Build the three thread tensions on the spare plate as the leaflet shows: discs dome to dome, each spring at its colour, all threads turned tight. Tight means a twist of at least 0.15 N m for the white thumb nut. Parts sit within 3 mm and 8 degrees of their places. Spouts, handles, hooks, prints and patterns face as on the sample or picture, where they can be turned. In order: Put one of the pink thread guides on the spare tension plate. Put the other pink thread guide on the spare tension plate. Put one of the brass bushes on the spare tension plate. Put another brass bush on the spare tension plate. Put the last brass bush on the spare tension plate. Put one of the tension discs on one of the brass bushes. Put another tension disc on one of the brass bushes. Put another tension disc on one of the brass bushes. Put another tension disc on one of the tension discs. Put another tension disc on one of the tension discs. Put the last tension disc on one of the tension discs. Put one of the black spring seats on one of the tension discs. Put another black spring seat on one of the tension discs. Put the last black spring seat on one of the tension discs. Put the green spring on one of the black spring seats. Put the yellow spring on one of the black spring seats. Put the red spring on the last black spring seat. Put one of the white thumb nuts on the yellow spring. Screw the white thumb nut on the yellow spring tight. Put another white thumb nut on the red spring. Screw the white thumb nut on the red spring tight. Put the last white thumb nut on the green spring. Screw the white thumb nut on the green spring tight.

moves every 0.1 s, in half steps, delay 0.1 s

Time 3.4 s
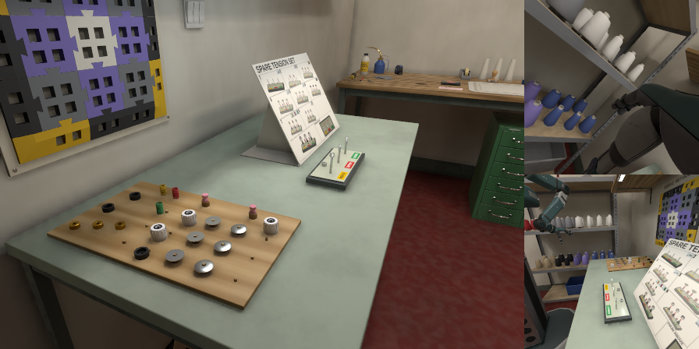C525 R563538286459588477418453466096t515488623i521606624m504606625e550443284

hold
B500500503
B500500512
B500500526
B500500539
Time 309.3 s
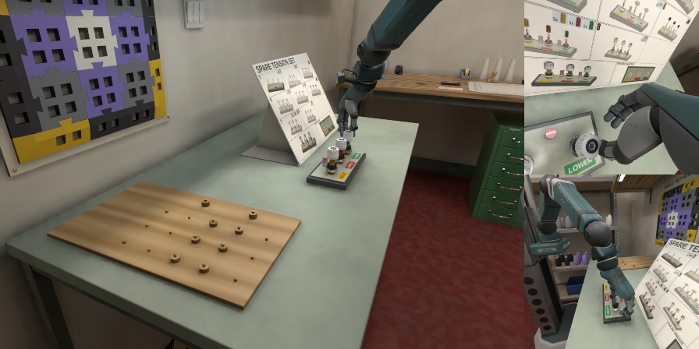C525 R563575483504597475483526595032t510526623i523572625m506573625e582471395

R483500476t508491501
R495498470t509497501
R505496473t506502500
R502488488t500506500
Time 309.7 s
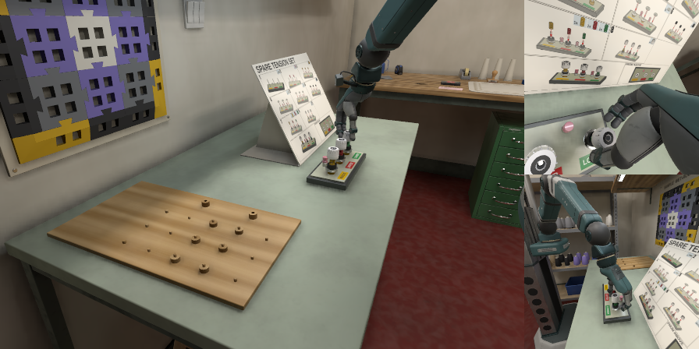C525 R561575477505597475482526595044t517514625i523572625m506573625e581466392

R498488499t498507500
hold
R499498502
hold
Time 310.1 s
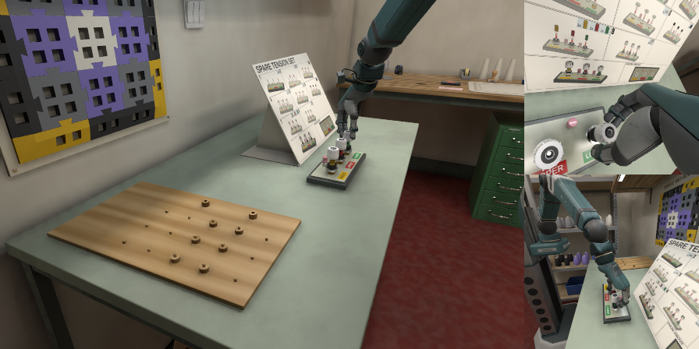C525 R561573477505597475482526595037t516520625i523572625m506573625e581466392

hold
R516506504500502500500
R529512509500504500500
R519510519
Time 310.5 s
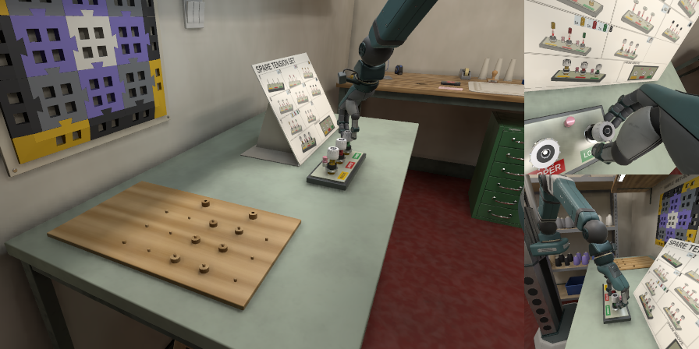C525 R564575478505597475483526595036t516521625i523572625m506573625e582466392

R496506525
R476502517500496500500
R466500500500494500500
R460498495500494500500t503504499
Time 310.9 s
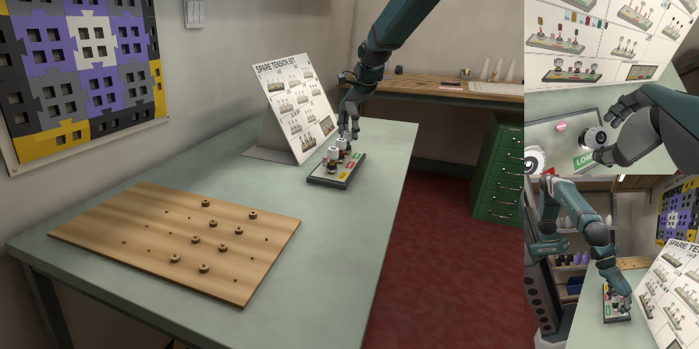C525 R561575480505596474481526595042t510516625i523572625m506573625e581470394

R460498495500494500500t506507499
R477498483t507510499
R505498473502500501500t505511499
R541498483500506500500t501503500
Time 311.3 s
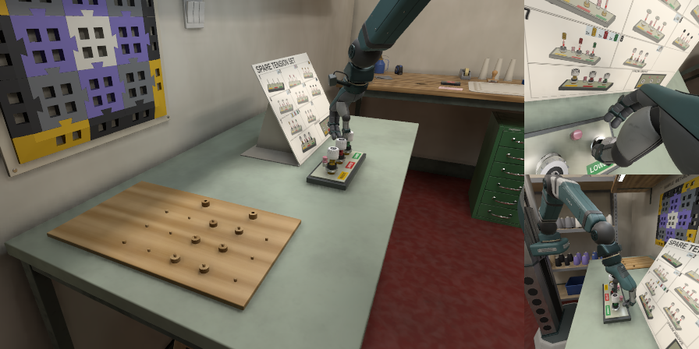C525 R557575477506597475479526594034t517523624i523572625m506573625e579467392

R560498507500510500500t499499500
R539502525500508500500
R503502529t498498500
R476500517500498500500
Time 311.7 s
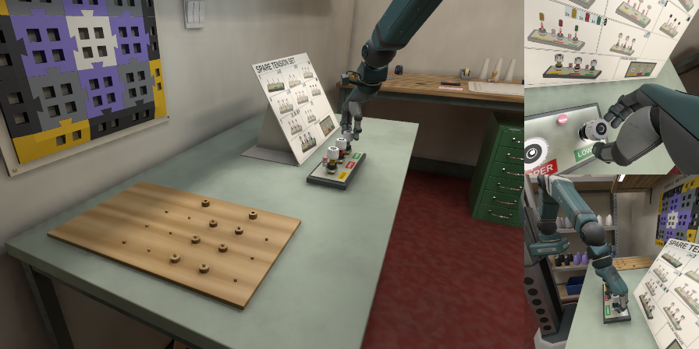C525 R564575480504597475484526595036t515521624i523572625m506573625e582469394

R468500501500494500500
R462500496500492500500t504504500
R460498495500494500500t508506500
R475498483t510509500
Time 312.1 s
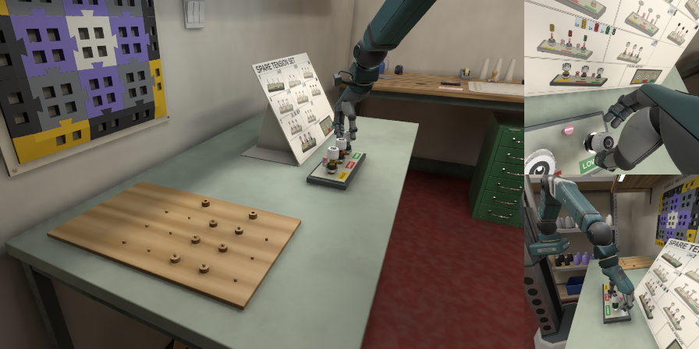C525 R557575479506596474479526594044t509514624i523572625m506573625e579470394

R500498473t510512500
R540500485500506500500t503505500
R560498507500510500500t499500500
R540500523t497497500
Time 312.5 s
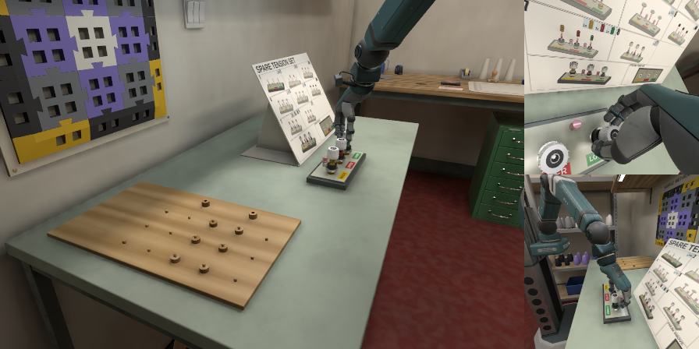C525 R562575477505597475482526595033t518524624i523572625m506573625e582467392

R505500530
R477500517500498500500
R466500500500494500500
R460498495502492501500t503504500
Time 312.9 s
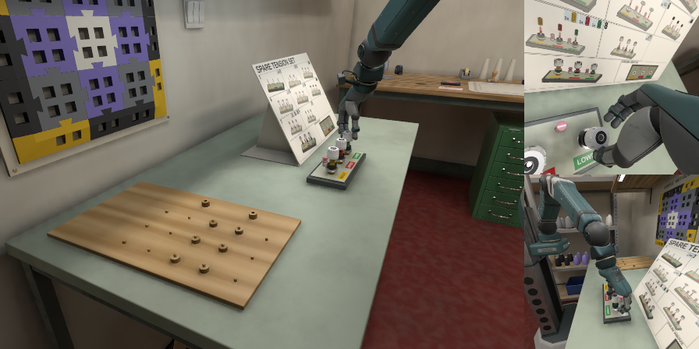C525 R561575480505596474482527595041t509517624i523572625m506573625e581470394

R460500495502494501500t507506500
R475500483t511509500
R499498472t511512499
R524492481500504500500t504506499
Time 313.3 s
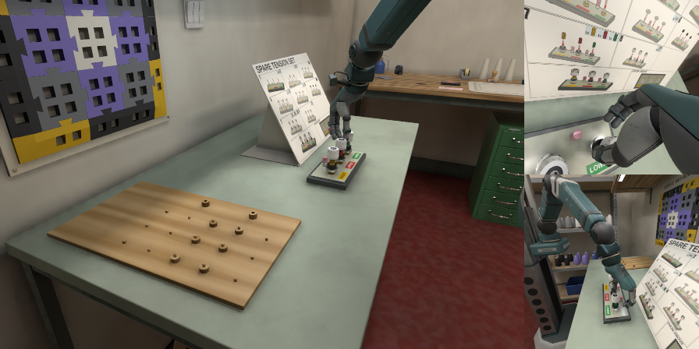C525 R556575477506597475479526594035t517523624i523572625m506573625e579467392

R532486499500506500500t499500500
R521490507t497497501
R507496504
hold
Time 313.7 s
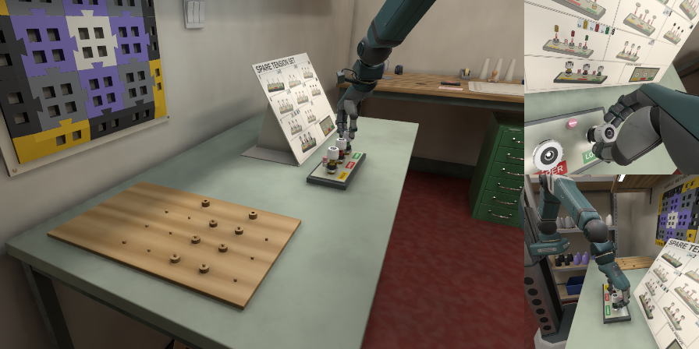C525 R561573477505597475481526595036t515522625i523572625m506573625e581466392

hold
R500500500501486494500
R497500501503472490500
R496500500504466488500
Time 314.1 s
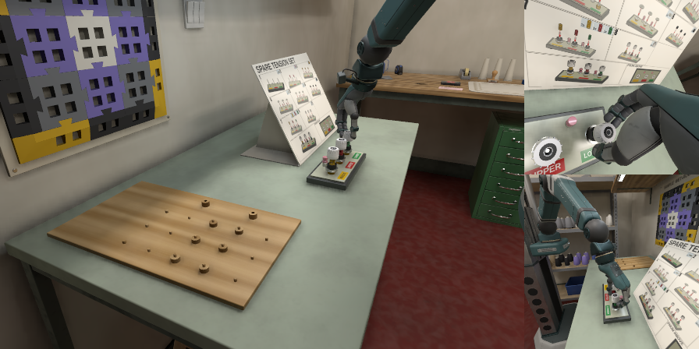C525 R561573477511597476473526593036t515521625i523572625m506573625e581466392

R495500497505464487500
R495500497505464487500
R496500498506466488500
R497500496506466488500
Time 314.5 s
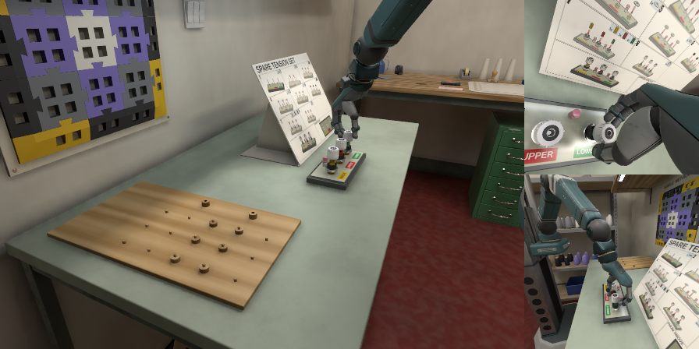C525 R560573477525596485453526584036t515521625i523572625m506573625e580466391

R497500496506466488500
R497500496509466487500
R497500496511466488500
R496500495511468488500
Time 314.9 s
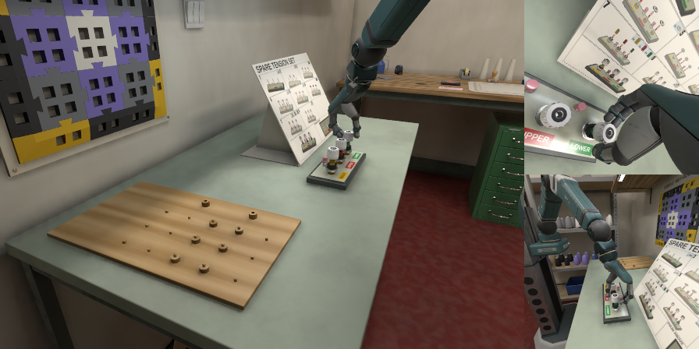C525 R560573477536593499436526572036t515521625i523572625m506573625e579464390

R496500495511470488500
R499500497508480493500
hold
R500500500500500500500
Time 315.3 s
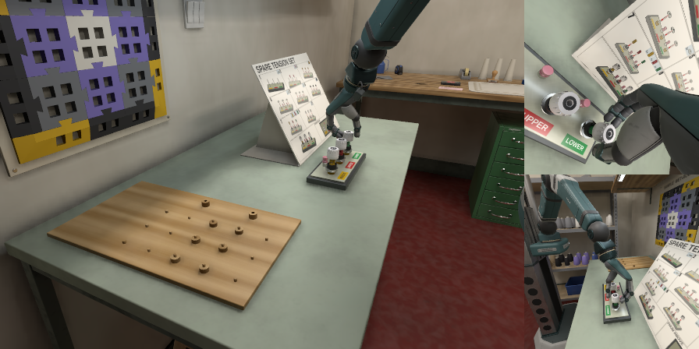C525 R560573477541591510427526563036t515521625i523572625m506573625e578462389

Rt500506500i500496500m500495500
hold
Rt500506500i500496500m500495500
Rt500506500i500496500m500495500
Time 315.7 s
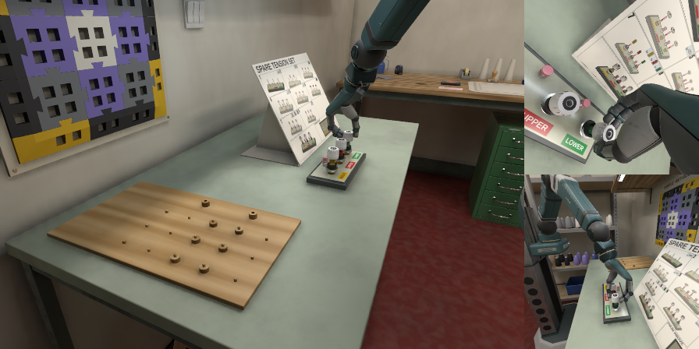C525 R560573477541591509427526564027t515526625i523568625m506568625e578462389

Rt500500499i500496500m500495500
Ri500501500m500495500
Rm500495500
Rt500505499i500498499m500499499
R501500498t501514497i500493498m500496497
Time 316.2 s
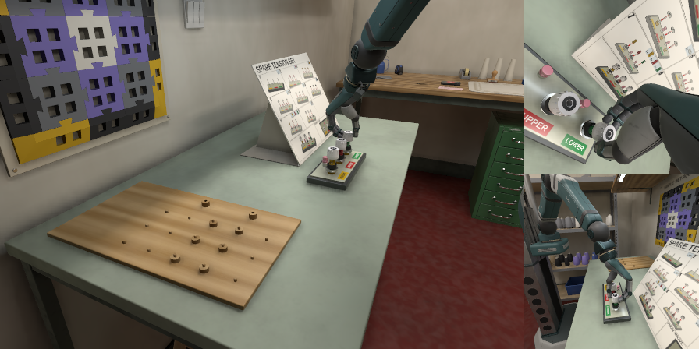C525 R560573477541591509427526564024t515526624i523568625m506563626e578462389

Rt501515497i499493499m500495497
Rt502516496i499493499m500493497
Ri499492498
hold
Rt502518495i499491498m499492497
Rt502520494i499490498m499491497
Rt503523492i498489497m500490496
R500500500499502502500
R502500501495514506500m500491496
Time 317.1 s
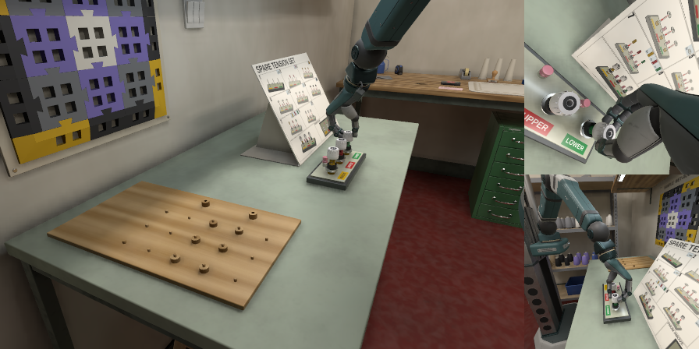C525 R560573477541591509427526564020t515528624i523566625m506562625e578462389

R502500501488526510500
R503500504487532511500
R503500504489534512500
R504500502489536512500
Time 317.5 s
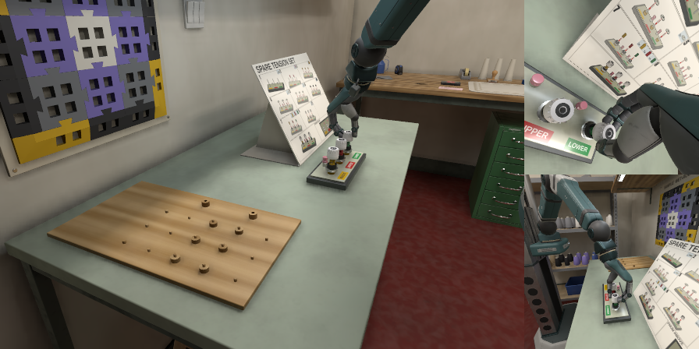C525 R560573477535594496438526574020t513528624i523565625m506562625e579464390

R505500503489536512500
R505502503491536513500
R506502501493536514500
R506502501494538512500t508523492
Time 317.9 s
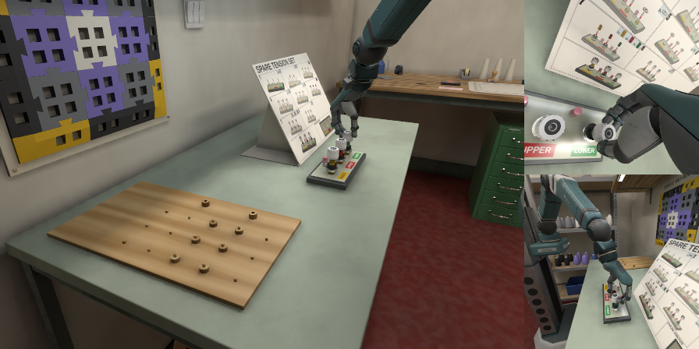C525 R560573477523596483456526586020t511528624i523565625m506563625e580466391

R504502500494538512500
R504502500495538513500
R504502500495538513500
R504502500495538513500
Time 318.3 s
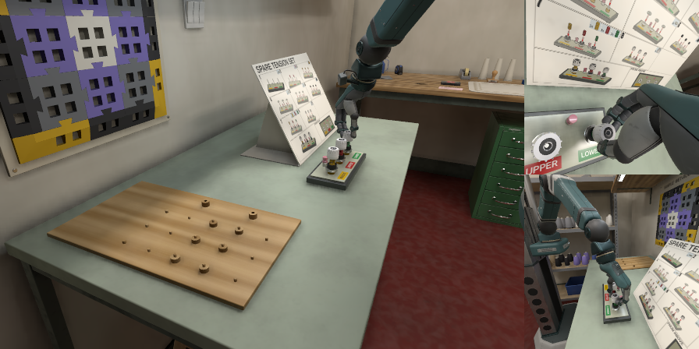C525 R561573477508597476477525594020t511529624i523565625m506563625e581466391

R505502498495536513500t510522493m500489496
R504502497497536514500
R504504497499538515500
R504504497499538515500t512523493m499488496
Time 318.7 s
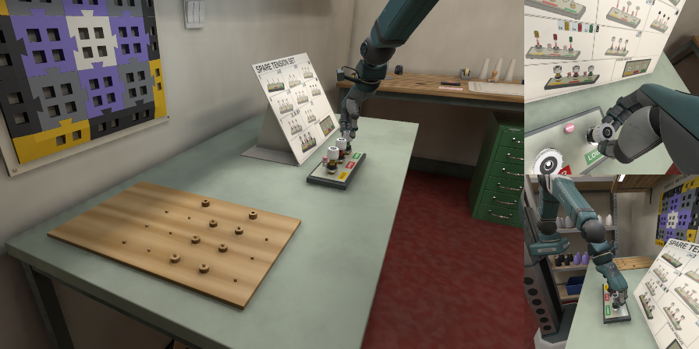C525 R561573477492596475499525597020t511529624i524564625m506564625e582464391

R505504496499538515500
R502504496501536516500
R502504496502536517500
R502504496502536517500t513522493m500487495
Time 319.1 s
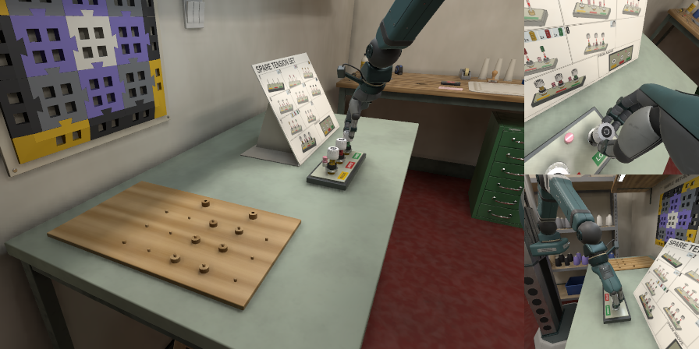C525 R562573477475595481521525595020t511529624i523564625m506564625e583462390

R503504495504536518500
R501506494506536519500
R500506496507532517500t511517495i499493498m499489496
R499506497503520511500t504505499i500498499m499496499
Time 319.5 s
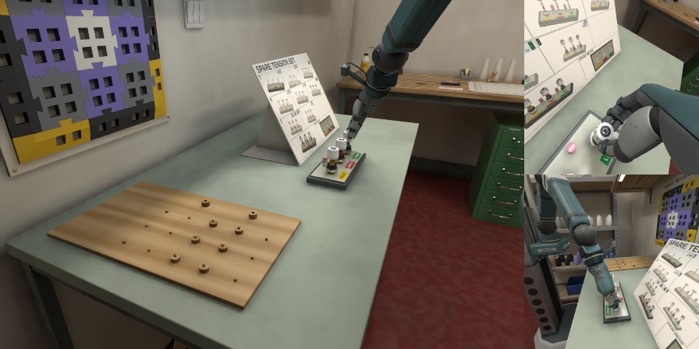C525 R562573476460591493541525588019t511530624i523564625m507565626e584460388

Rt500498500i500501500m500501500
Rt501496500i500503500m500503500
Rt501494500i499505500m500505500
Rt503492500i500508500m500508499
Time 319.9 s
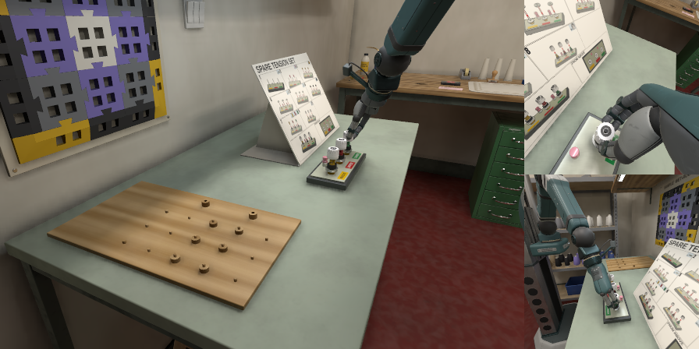C525 R561574476457590496545525586025t510527624i524566625m506567626e584460388

Rt504495501i500507501
R500498500i500502501m500503500
Rm500500501
Rt501500500i500499500
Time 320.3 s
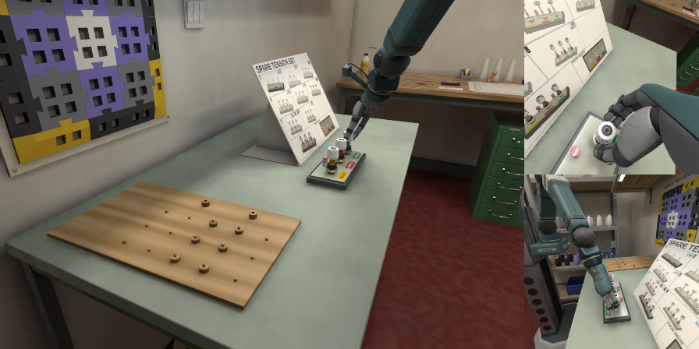C525 R561574476457590496545525586037t514521624i524573626m506574625e584460388

Rm500499500
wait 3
R500500500498498499500
R499500502497488494500
R496500503494474486500
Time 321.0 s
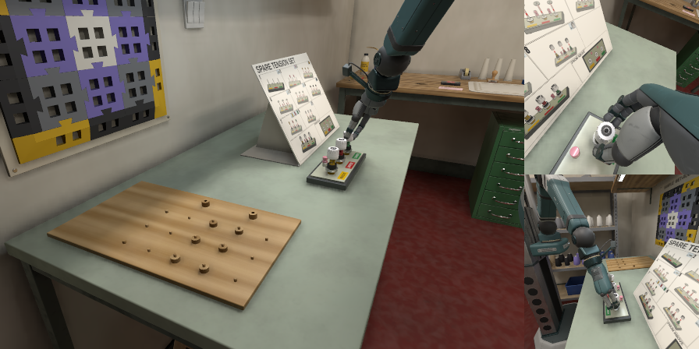C525 R562574476457590495544526586036t515521624i524572626m506573625e584460389

R495498504491466482500
R495498504493464483500
R495498504495464484500
R496498503495464484500
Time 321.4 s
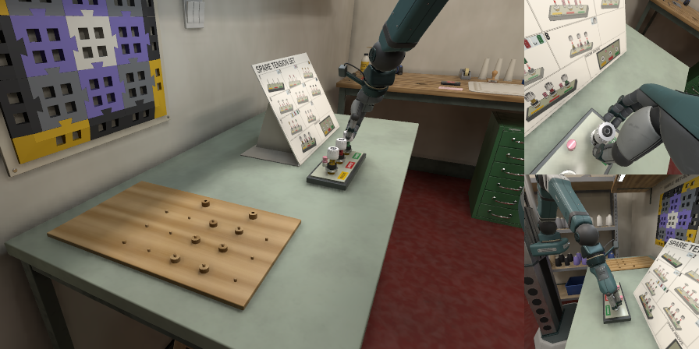C525 R561574476472594482526526593036t515521624i524572626m506573625e583463390

R495498502497464485500
R495498502498464486500
R495500502501462485500
R496500500501462485500
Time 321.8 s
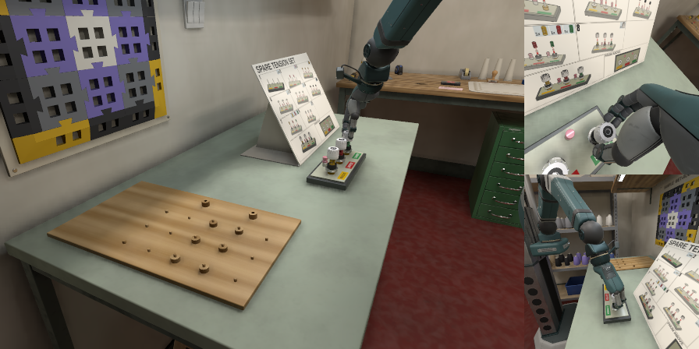C525 R561573477489596475503526597036t515521624i524572626m506573625e582465391

R496500500500464487500
R496500500500464487500
R496500500503464486500
R496498500505462487500
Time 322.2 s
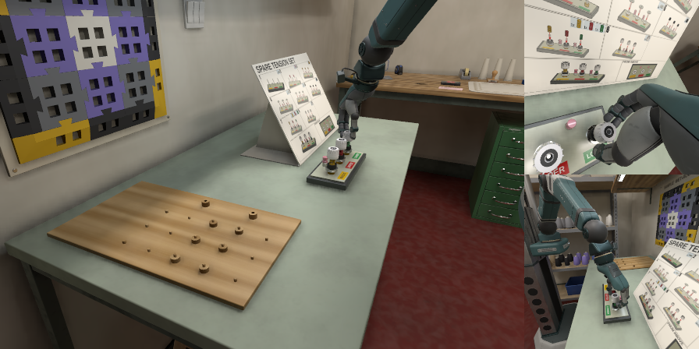C525 R561574477506597475480526594036t515521624i524572626m506573625e581466392

R496498500505462487500
R494500499505464487500
R495500497505464487500
R497500496506466488500
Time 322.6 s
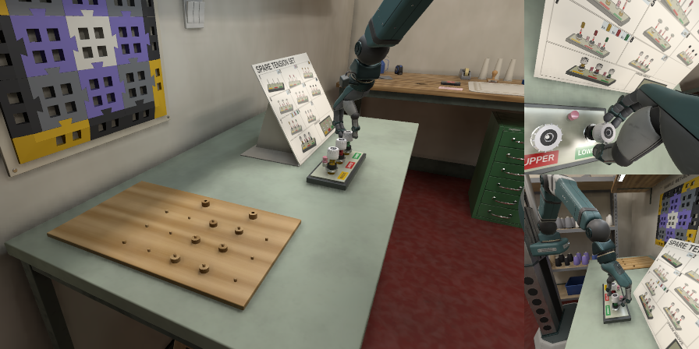C525 R561574477522596482458526587036t515521624i524572626m506573625e580466391

R499500497505478491500
R498500499
hold
hold
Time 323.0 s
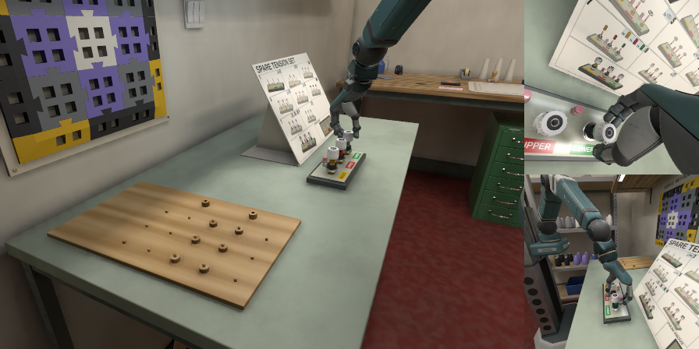C525 R560573477529595488448526581036t515521624i524572626m506573625e579465391

Rt501505500i500494500m500495500
hold
Rt500505500i500494500m500495500
Rt500504500i500494500m500495500
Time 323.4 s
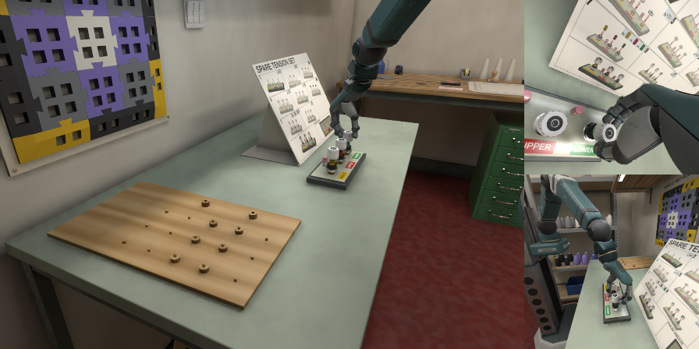C525 R560573477528595488448526581027t515526624i524567626m506568625e579465391

Rt500504500i500499500m500495500
Rt500499500m500495500
Rt500501500i500497499m500499500
Rt501510498i499491498m500496498
Rt501517495i499488497m500493496
Rt501518495m500492497
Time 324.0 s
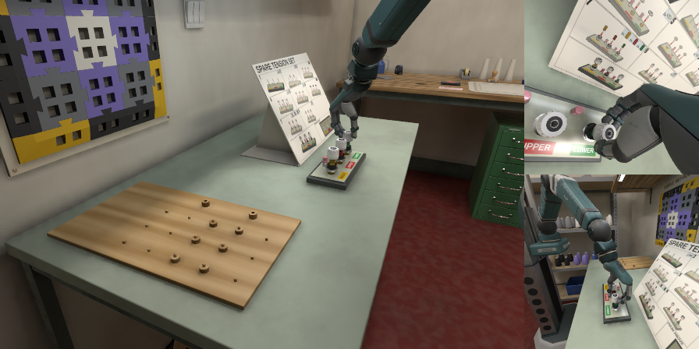C525 R560573477528595488448526581021t515528624i524565626m507563625e579465391

Ri498489497
Rt501520494i498488496m499491496
Rt502522493i498487496m499490496
Rt502524492i498486496m499489495
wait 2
R502500501500502500500
R502500501498512504500
R504500502494522508500
R504500502493528510500
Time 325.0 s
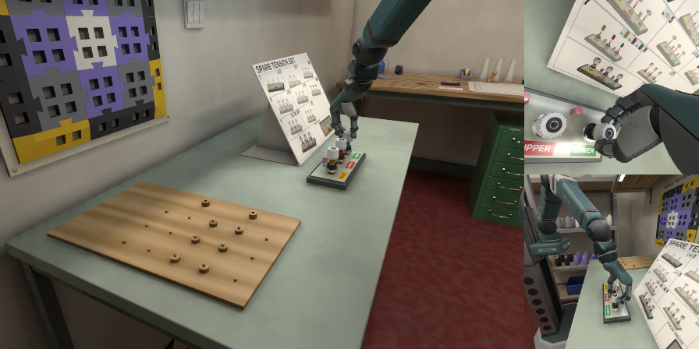C525 R560573477525596486452525584020t515528624i525564626m505563625e580466391

R504500500494528511500
R506500501494528511500
R506500501494528511500
R506500501496530512500t506524492
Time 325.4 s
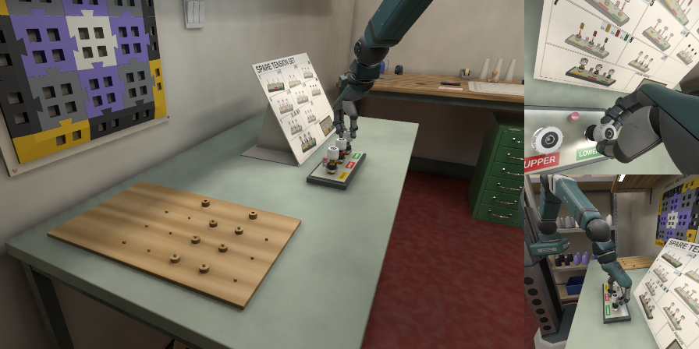C525 R560573477515596478468526591020t512528624i525563626m505563625e580466392

R507500499497528510500
R505500498497518505500t509524492
hold
hold
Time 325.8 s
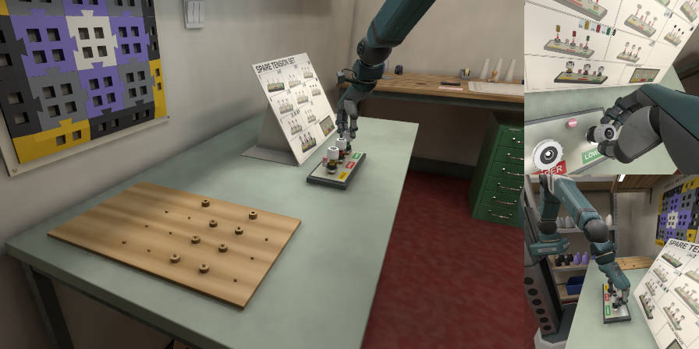C525 R560573477505597475481526595020t510529624i525563626m506564625e581466392

R504500500498512504500
R507500499498524508500t511524492i496487496
R507500499499530511500
R507500499499530511500
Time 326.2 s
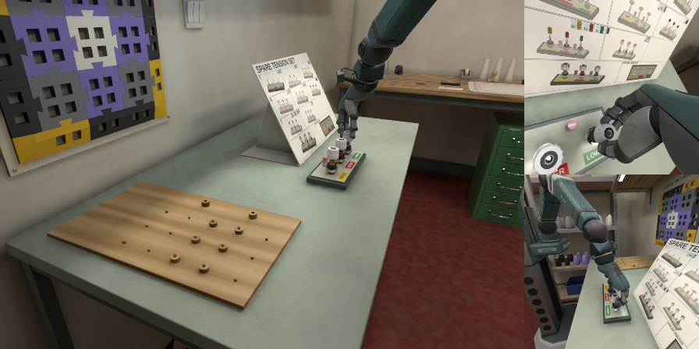C525 R561573477499597475490525596020t510529624i525563626m506564625e582465391

R506500497498530512500t513524492i497487495
R506502497498530512500
R506502497499530511500
R506502497499526511500
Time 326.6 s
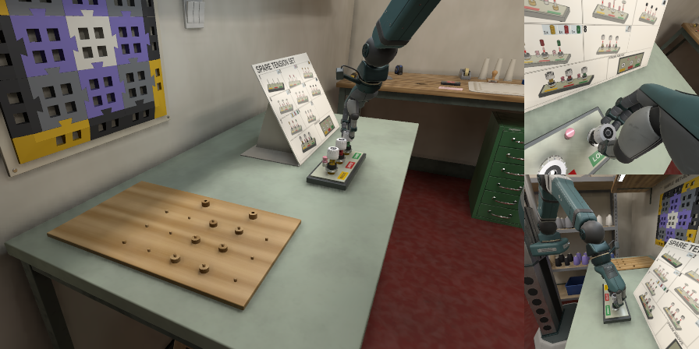C525 R561573477485596476508525596020t510529624i524563626m506565625e583464391

R504502497499518506500t515524492
hold
hold
R504502497501516507500
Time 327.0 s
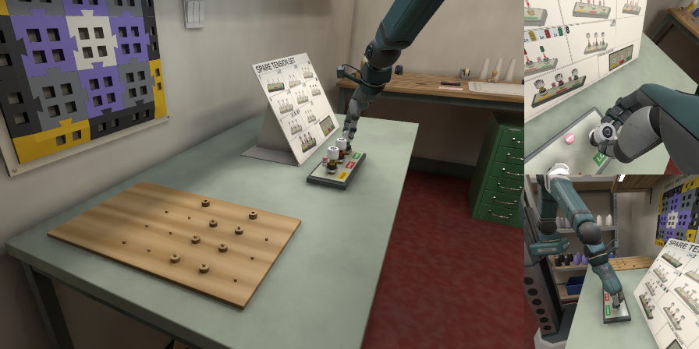C525 R561574477479595478517525595019t511530624i524563626m506564625e583463390

R504502497502530513500
R505502496505536516500t516523491i497485495m500488495
R505502496506536519500
R505502496508536520500
